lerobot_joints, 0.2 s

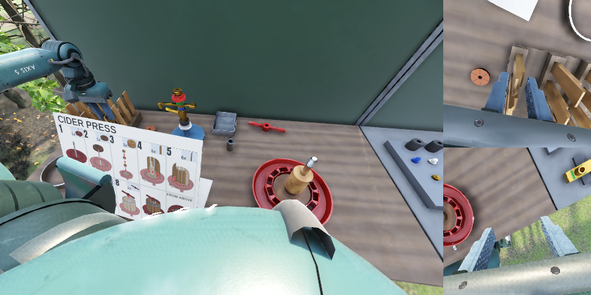R joints 136 93 -108 127 -83 102 34, 338 -391 312, 27 0 -96, 0 -100 0, 66. L joints 117 87 -123 81 -88 84 11, 377 596 153, 0 1 -100, -31 95 1, 26. Torso joints 392. Base. Head 22 50. Camera 101 28 535, 59 24 -77, 37 -93 0
{"right_j1.pos": 136.4, "right_j2.pos": 93.4, "right_j3.pos": -107.6, "right_j4.pos": 126.6, "right_j5.pos": -83.4, "right_j6.pos": 101.7, "right_j7.pos": 34.3, "right_grip.pos": 60, "left_j1.pos": 117.1, "left_j2.pos": 87.1, "left_j3.pos": -123.5, "left_j4.pos": 80.5, "left_j5.pos": -88.1, "left_j6.pos": 84.0, "left_j7.pos": 11.3, "left_grip.pos": 24, "t1.pos": 392.3, "forward.pos": 0.0, "left.pos": 0.0, "turn_left.pos": 0.0, "pan.pos": 21.7, "tilt.pos": 50.4}

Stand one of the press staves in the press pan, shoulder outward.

{"right_j1.pos": 136.4, "right_j2.pos": 93.4, "right_j3.pos": -107.6, "right_j4.pos": 126.6, "right_j5.pos": -83.4, "right_j6.pos": 101.7, "right_j7.pos": 34.3, "right_grip.pos": 60, "left_j1.pos": 116.0, "left_j2.pos": 86.9, "left_j3.pos": -123.9, "left_j4.pos": 80.4, "left_j5.pos": -87.8, "left_j6.pos": 82.6, "left_j7.pos": 11.2, "left_grip.pos": 0, "t1.pos": 392.4, "forward.pos": -0.2, "left.pos": -0.1, "turn_left.pos": 0.0, "pan.pos": 21.7, "tilt.pos": 50.3}
